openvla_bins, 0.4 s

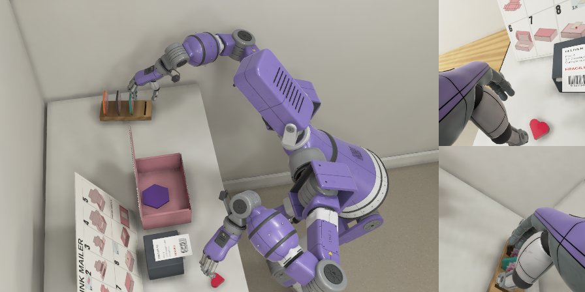R -276 -180 1989, -14 65 74, -99 -4 -15, 51, tips 15 14 124, 21 79 125, 4 80 125, -12 79 121. L -10 334 1588, 0 64 77, 68 -56 47, 62, tips 15 -9 124, 21 -85 125, 4 -85 125, -13 -86 122. Base. Camera 1559, 1 -65 -76

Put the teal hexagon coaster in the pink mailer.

85 94 169 129 141 124 134 128 128 128 128 128 128 128 128 128 128 128 128 128 128 128 128 128 128 164 128 128 128 128 128 128 128 128 128 128 128 128 128 128 128
